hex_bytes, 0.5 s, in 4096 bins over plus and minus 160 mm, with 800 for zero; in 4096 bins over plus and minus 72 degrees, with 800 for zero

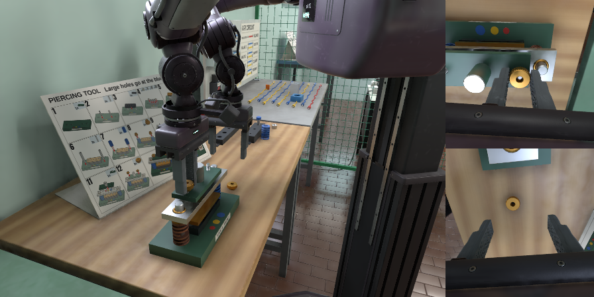R 15 320 741, 0 100 0, -94 0 35, 72. L -69 292 524, 0 100 0, -41 0 -91, 27. Base. Camera 427, 0 39 92, 100 0 0

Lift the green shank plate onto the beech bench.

80080080080080080057B7FF7FE7A7800800735D88800800800
